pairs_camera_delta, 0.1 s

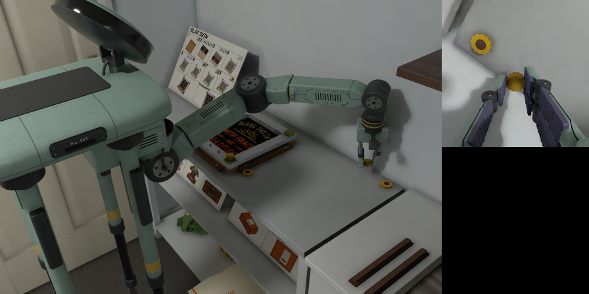R 463 40 1325, 14 74 66, -97 -4 25, 25. Base. Camera 848, -5 -83 -55

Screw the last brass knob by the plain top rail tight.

position x=-41 y=-32 z=+6 rotation rx=-0.5 ry=-8.4 rz=-5.1 grip=-9 | base forward=+0 left=+0 turn_left=+0.0
